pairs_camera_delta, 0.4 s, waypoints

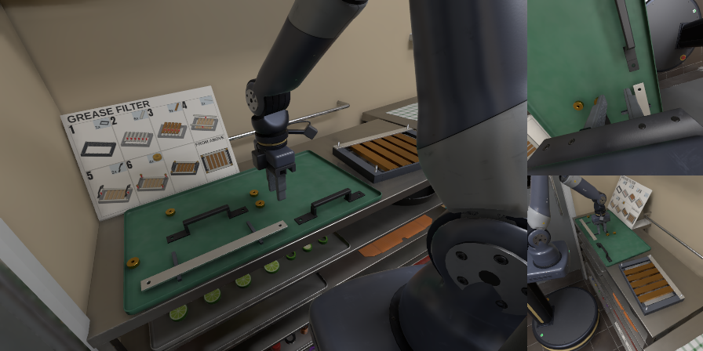R 32 36 589, 11 84 52, 41 44 -80, 33. Base. Camera 417, -10 -85 -52

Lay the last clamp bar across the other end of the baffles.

position x=-115 y=+71 z=-83 rotation rx=+0.1 ry=-1.7 rz=-0.7 | base forward=+0 left=+0 turn_left=+0.0
